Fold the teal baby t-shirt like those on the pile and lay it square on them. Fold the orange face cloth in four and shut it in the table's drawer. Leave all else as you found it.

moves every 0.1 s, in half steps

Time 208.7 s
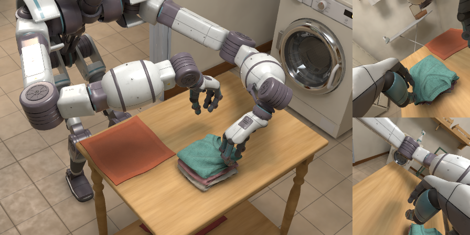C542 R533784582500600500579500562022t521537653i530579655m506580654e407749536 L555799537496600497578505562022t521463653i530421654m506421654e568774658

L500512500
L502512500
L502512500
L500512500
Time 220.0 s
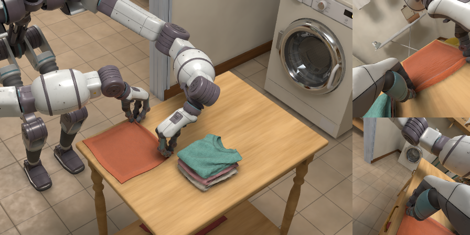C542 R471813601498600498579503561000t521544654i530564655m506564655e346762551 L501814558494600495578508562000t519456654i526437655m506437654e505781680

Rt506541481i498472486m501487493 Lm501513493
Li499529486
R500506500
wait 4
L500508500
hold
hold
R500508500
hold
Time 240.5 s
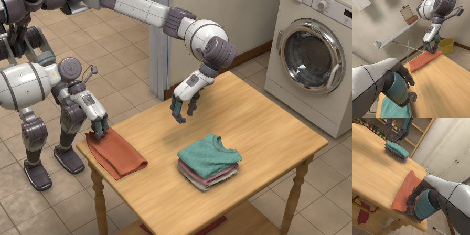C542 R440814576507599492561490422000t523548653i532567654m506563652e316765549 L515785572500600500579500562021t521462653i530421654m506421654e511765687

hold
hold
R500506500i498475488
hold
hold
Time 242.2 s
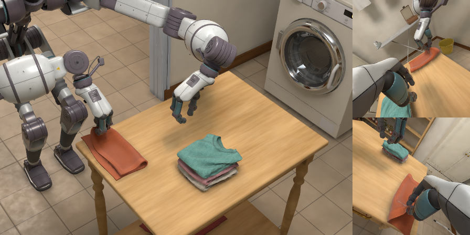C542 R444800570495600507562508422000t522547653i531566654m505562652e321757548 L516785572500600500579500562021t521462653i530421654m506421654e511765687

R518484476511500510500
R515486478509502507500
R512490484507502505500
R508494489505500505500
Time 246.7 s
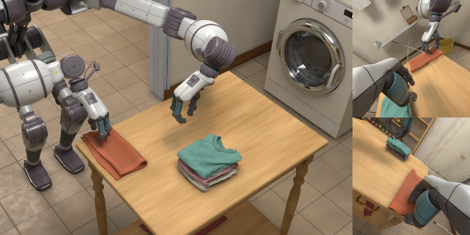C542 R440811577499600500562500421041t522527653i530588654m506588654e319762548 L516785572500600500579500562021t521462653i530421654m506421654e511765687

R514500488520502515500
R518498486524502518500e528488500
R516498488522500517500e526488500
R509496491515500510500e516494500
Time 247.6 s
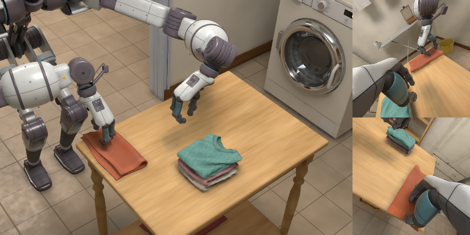C542 R443810575487598517560521423041t522527653i530588654m506588654e324760548 L516785572500600500579500562021t521462653i530421654m506421654e511765687

R500504502
R500506502
hold
R500504500
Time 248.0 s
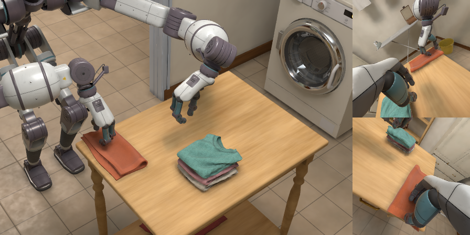C542 R443811575487598517560521423041t522527653i530588654m506588654e324760548 L516785572500600500579500562021t521462653i530421654m506421654e511765687

R498504500
hold
R500504502
hold
Ri500500501m500500501
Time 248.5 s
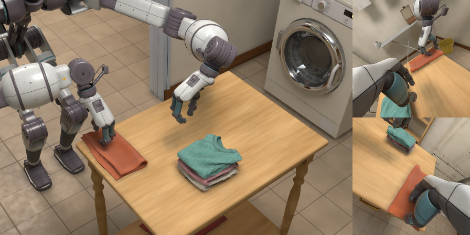C542 R442811575487598517560521423040t522527653i530588655m506588655e324761548 L516785572500600500579500562021t521462653i530421654m506421654e511765687

hold
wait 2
R498504502
R497504504i501501500
R495504507
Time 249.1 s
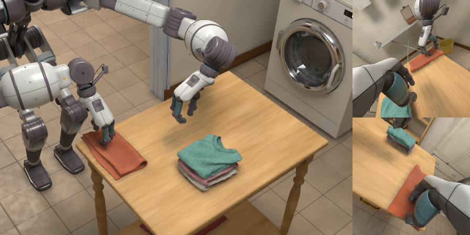C542 R442811575488598517560521423041t521527653i530588655m506588655e324761548 L516785572500600500579500562021t521462653i530421654m506421654e511765687

R493502509
R490502511i500500499m500500499
R490502515
R490502515
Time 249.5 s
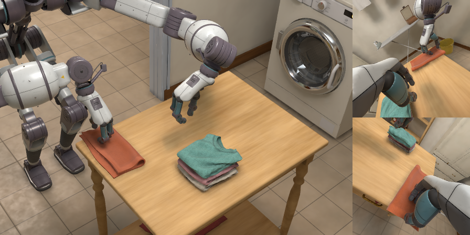C542 R440811578487598517560521423041t521527653i530588654m506588654e323761548 L516785572500600500579500562021t521462653i530421654m506421654e511765687

R490500515
R488500512
R488500514
R490500513
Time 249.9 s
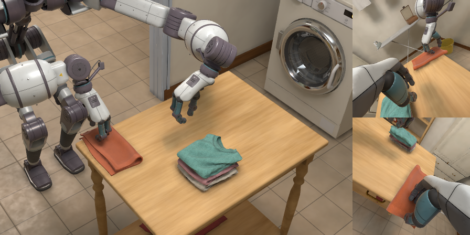C542 R438811581487598517560521423041t521527653i530588654m506588654e322761548 L516785572500600500579500562021t521462653i530421654m506421654e511765687

R490502513i500500501m500500501
R490502513
R492502511
R495502507
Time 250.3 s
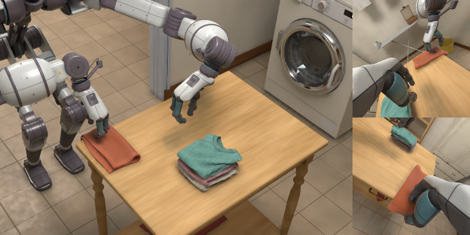C542 R436811583487598517560521423041t521527653i530589655m506588655e321762548 L516785572500600500579500562021t521462653i530421654m506421654e511765687

R495504505
hold
hold
hold
R497488504495500495500
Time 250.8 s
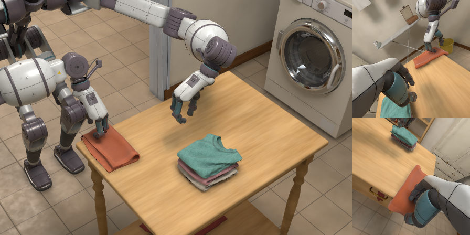C542 R436811584487598517560521423041t521527653i530589655m506588655e321762548 L516785572500600500579500562021t521462653i530421654m506421654e511765687

R493476509487498490500i499499499m500500499
R492468513484498488500
R492470511485500490500
R495480505491500495500i500501500
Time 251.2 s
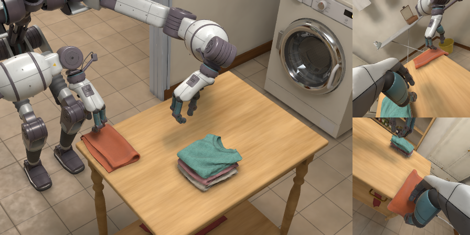C542 R435806585495600507562509422040t521527653i529587654m506588654e319760548 L516785572500600500579500562021t521462653i530421654m506421654e511765687

hold
hold
hold
hold
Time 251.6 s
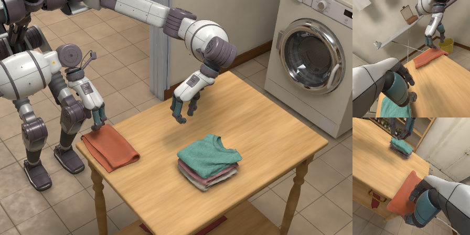C542 R434805585495600505562507422041t521527653i529588654m506588654e319760548 L516785572500600500579500562021t521462653i530421654m506421654e511765687

L500500500
R500500498 B499501500
R501500494 B498502500
R499500492 B497503500
R497500490 B496504500
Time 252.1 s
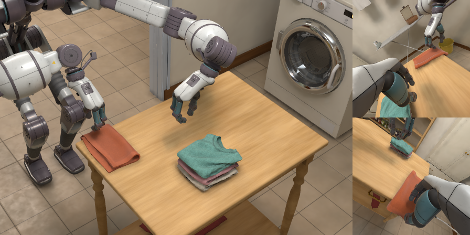C542 R435805585495600505562507422041t521527653i529588654m506588654e319760549 L516785573500600500579500562021t521462653i530421654m506421654e511765688

R498500486 B494506500
R499500482 B493507500
R499500480 B493507500
R499500478 B492508500
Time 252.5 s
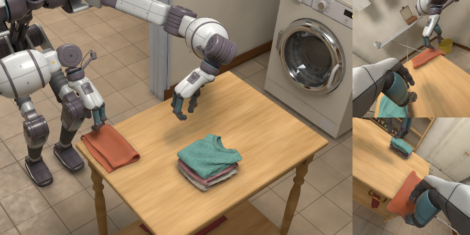C542 R435805585495600505562507422041t521527653i529588654m506588654e317760553 L516785577500600500579500562021t521462653i530421654m506421654e512765692

R498500473e484492500 B491509500
R498500473 B490510499
R498498473 B489510499
R496500471 B489511500
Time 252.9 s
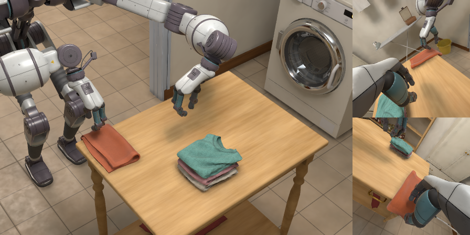C542 R435805585495600505562507421041t521527653i529588654m506588654e314759558 L517785582500600500579500561021t521462653i530421654m506421654e512765697

R497500467 B489511500
R499502467 B488512500
R497502467 B488512500
R497500467 B488512500
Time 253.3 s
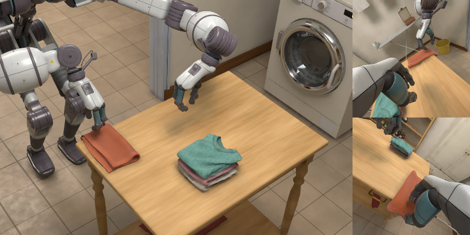C542 R435805585495600505562507422041t521527653i529588654m506588654e312759566 L518785589500600500579500561021t521462653i530421654m506421654e513765704

R497498467 B488512500
R497500467 B488512499
R497500467 B488512499
R497500467e486492500 B488511500
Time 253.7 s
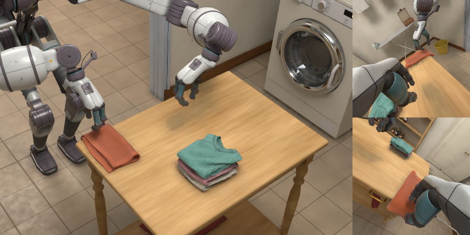C542 R435805585495600505561507421041t521527653i529588654m506588654e309759573 L518785596500600500579500561021t521462653i530421654m506421654e514765711

R496500469 B489511500
R498500471 B490510500
R500502474 B490510500
R498502473 B490509500
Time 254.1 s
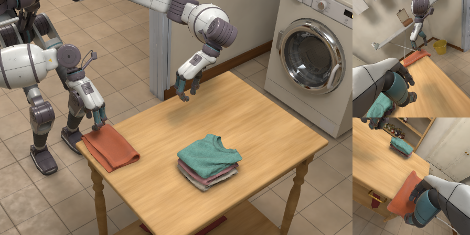C542 R435805585495600505561507421041t521527653i529588654m506588654e308758579 L519785603500600500579500561021t521462653i530421654m506421654e515765717

R497500477 B491508500
R497498479 B493507500
R499500482 B494507500
R499502482 B494506499
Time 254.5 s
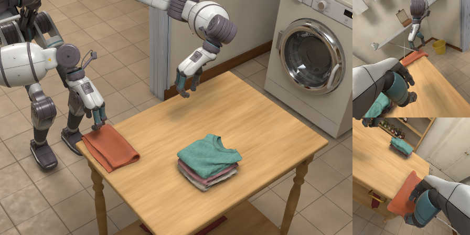C542 R435805586495600505561507421041t521527653i529588654m506588654e307758584 L519785607500600500579500561021t521462653i530421654m506421654e515765722

R500502488 B495505500
R499498492 B497503500
R499498494 B498502500
hold
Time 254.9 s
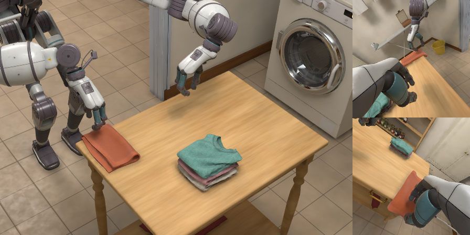C542 R435805586496600505561507421041t521527653i529588654m506588654e307758586 L519785609500600500579500561021t521462653i530421654m506421654e515765724

hold
R500500500
hold
hold
R497500504496500497500t500498500i501503501m500503501
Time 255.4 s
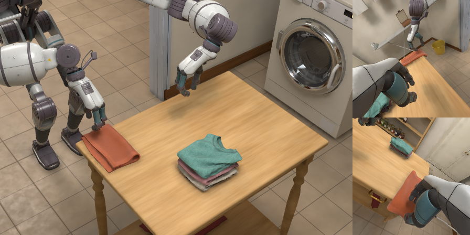C542 R435805585496600505561507421041t521527653i529588654m506588654e306758587 L519785609500600500579500561021t521462653i530421654m506421654e515765724

R495500507493500495500t500495500i501506501m500506501
R492500511489500490500t500495500i500505500
R490500513484500486500m500503500
R486502516480500483500
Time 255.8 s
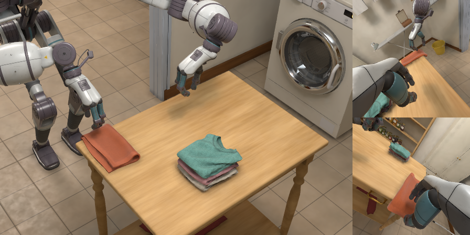C542 R433805587504600495561494421051t521523653i530594655m506594655e302760587 L520785609500600500579500561021t521462653i530421654m506421654e515765724

R483504520476500482500
R483506520475498480500
R483508520475498480500e462518511
R485508520475500480500e466520509
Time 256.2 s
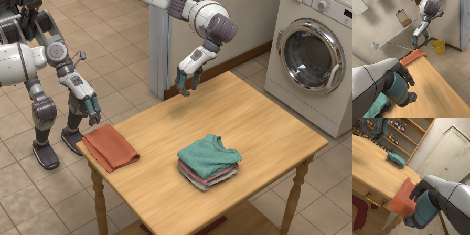C542 R430806591518596477559471425051t521522653i530594654m506594655e294764589 L519785609500600500579500561021t521462653i530421654m506421654e515765724

R487506518475500478500e470522510
R488508516475500478500e472530512
R488510514475500480500
R488512514475500480500
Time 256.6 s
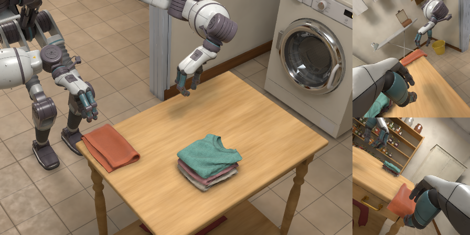C542 R428807593531586460553449432051t521522653i530594654m506594655e289769592 L519785609500600500579500561021t521462653i530421654m506421654e515765724

R488514514475500480500
R490516515475500480500
R490520515475500480500e486536512
R490522513475500480500
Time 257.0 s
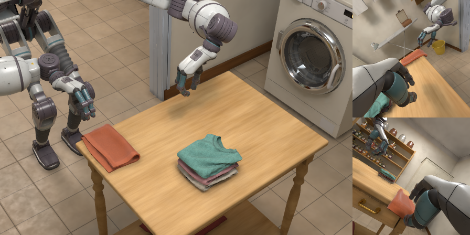C542 R426809596543572445544430444051t521522653i530594654m506594655e285777595 L519785609500600500579500561021t521462653i530421654m506421654e515765724

R491524509475500480500
R493526507475500478500
R495526507475500478500
R497526506475500480500e504540513
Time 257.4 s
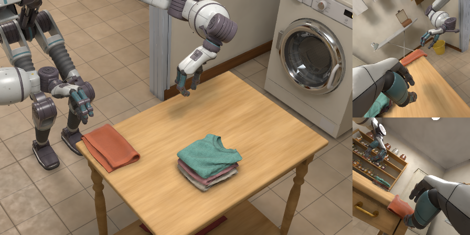C542 R425813597552553434533415458051t521522653i530594654m506594655e283786598 L519785609500600500579500561021t521462653i530421654m506421654e515765724

R498528502475500480500e509534509
R500530500473500480500
R500532500475500480500
R500532502475500480500
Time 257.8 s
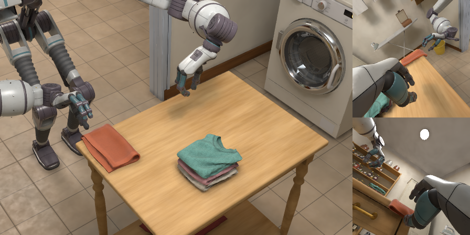C542 R425818597559532426520405475051t521522653i530594654m506594655e285794600 L519785609500600500579500561021t521462653i530421654m506421654e515765724

R500532502475500480500
R500530502476500482500e523532507
R500526500482500485500e523524505
R500520500488500488500
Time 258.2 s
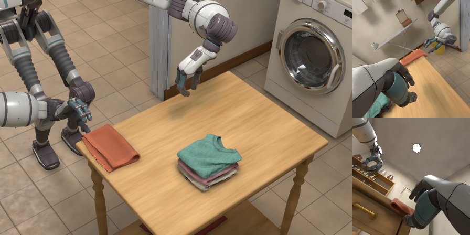C542 R425823597561513422508401490051t521522653i530594654m506594655e290801602 L520785609500600500579500561021t521462653i530421654m506421654e515765724

R500512500491500493500
R500506500495500495500
hold
hold
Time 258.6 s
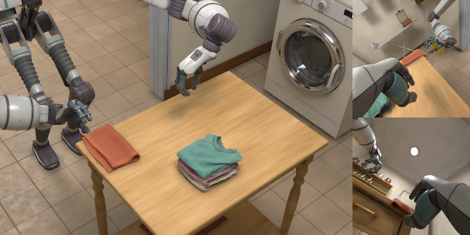C542 R425824597562508422505400493051t521522653i530594654m506594655e291803603 L519785609500600500579500561021t521462653i530421654m506421654e515765724

hold
hold
hold
R498500498
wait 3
R502500498t500497500i500503500m500503500
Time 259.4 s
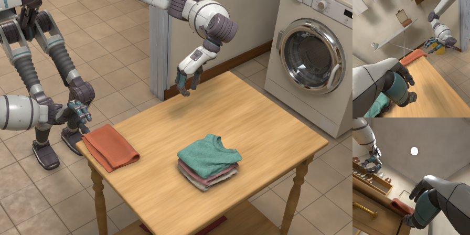C542 R425824597562509422505400493051t521522653i530594654m506594655e291803603 L519785609500600500579500561021t521462653i530421654m506421654e515765724

R505498497t500495500i500504500m500504500
R507498495t500496500
R507498493
R509498493
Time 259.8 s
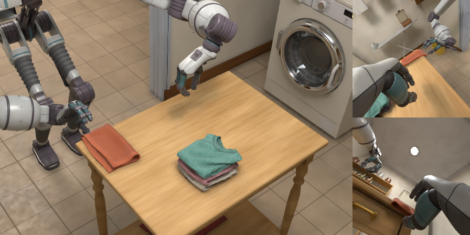C542 R426824596562509422505400493059t521518653i530598654m506598655e292803603 L519785609500600500579500561021t521462653i530421654m506421654e515765724

R509498493
R509500491
R507500491
R507498491
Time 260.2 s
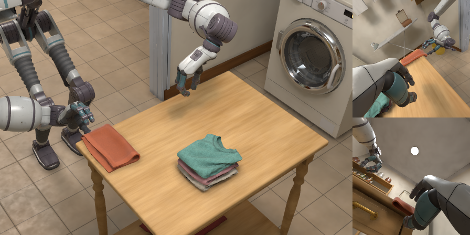C542 R428824594562508422505400493059t521518653i530598654m506598655e293803603 L519785609500600500579500561021t521462653i530421654m506421654e515765724

R509498493
R509498493500500502500
R507500491e509494493
R508500489
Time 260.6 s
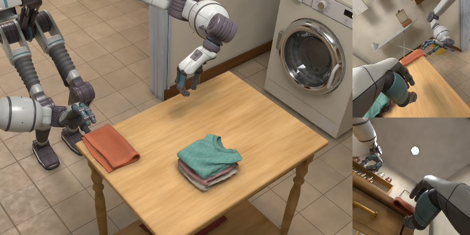C542 R430823592562509422506400493059t521518653i530598654m506598655e294803602 L519785609500600500579500561021t521462653i530421654m506421654e515765724

R507500491
R507498491
R507498491
R507498491
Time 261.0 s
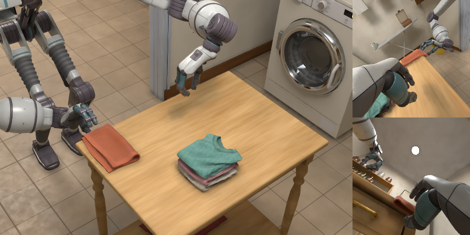C542 R432823590562509422506400493059t521518653i530598654m506598655e295802601 L519785609500600500579500561021t521462653i530421654m506421654e515765724

R507500491
R505500491
R505498491
R507498491
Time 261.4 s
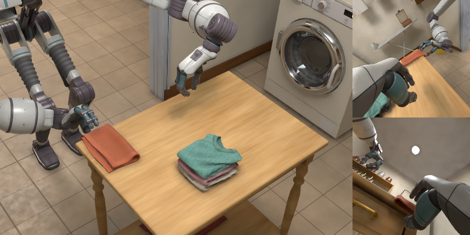C542 R433823588562509422506400493059t521518653i530598654m506598655e296802601 L519785609500600500579500561021t521462653i530421654m506421654e515765724

R507500491
R507500491
R507498491
R507498491
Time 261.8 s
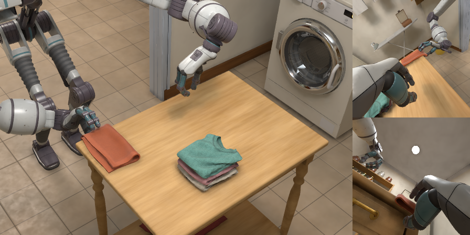C542 R434823586562509422506400493059t521518653i530598654m506598655e297802601 L519785609500600500579500561021t521462653i530421654m506421654e515765724

R507500491
R507500493
R507500495e508494497
R505500497
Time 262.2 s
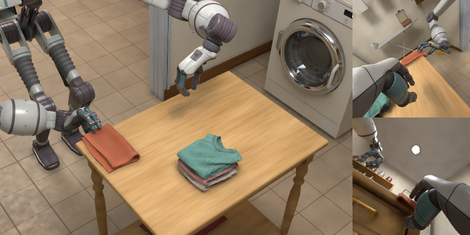C542 R436822585562509422506400493059t521518653i530598654m506598655e298802600 L519785609500600500579500561021t521462653i530421654m506421654e515765724

hold
hold
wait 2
R498496502
R495492503
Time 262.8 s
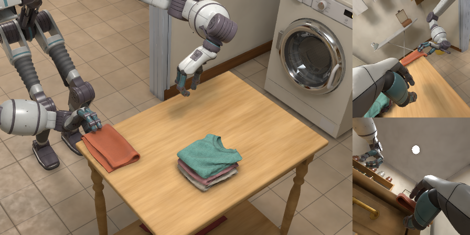C542 R436822585562509422506400493059t521518653i530598654m506598655e298801600 L520785609500600500579500561021t521462653i530421654m506421654e515765724

R493490503
R495490503
R495490503500502498500
R495490505
